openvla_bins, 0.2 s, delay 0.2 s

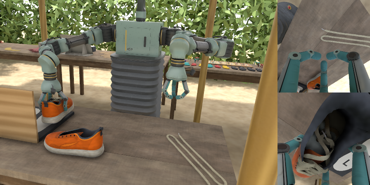R -432 76 1134, -5 95 32, -100 -6 5, 92, tips 0 -63 146, 40 27 147, -38 32 146. L 160 25 1024, -5 95 32, 84 22 -51, 16, tips 0 16 133, 14 -8 133, -15 -8 133. Base. Camera 535, 5 -95 -32

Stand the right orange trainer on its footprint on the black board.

111 136 122 128 134 132 137 128 128 128 128 128 128 128 128 128 128 128 128 128 128 128 29 128 128 128 128 128 128 128 128 128 128 128 128
